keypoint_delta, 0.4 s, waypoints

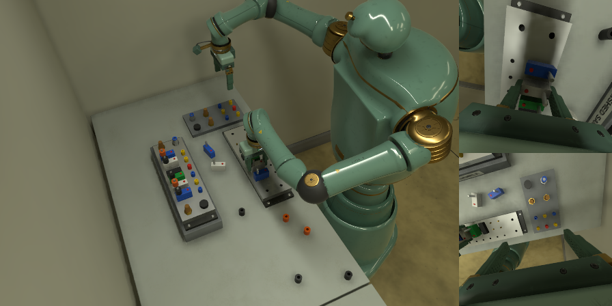R -69 888 1148, 0 100 0, -39 0 92, 110. L 40 1058 866, 0 100 0, -92 0 -39, 51. Camera 1920, -4 75 66, 100 5 0

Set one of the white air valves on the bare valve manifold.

R501499500500500499500500499 L500504500509499504490500497
